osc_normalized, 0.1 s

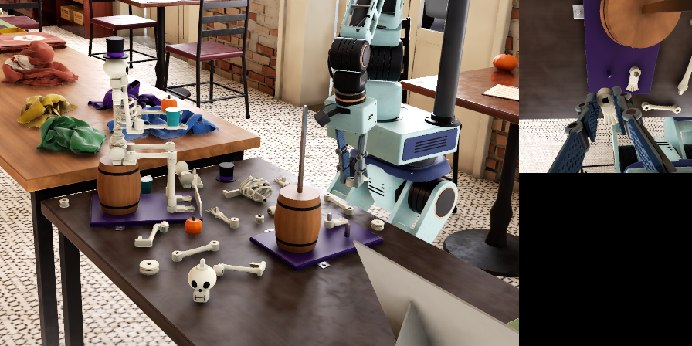R 307 219 173, -18 -4 -98, 27 -96 -1, 22. Base. Camera 1370 1296 741, -56 -75 -36, -81 59 4

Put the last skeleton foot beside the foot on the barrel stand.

[-0.004, -0.060, -0.117, 0.000, -0.004, -0.117, 0.99, 0.000, 0.000, 0.000]
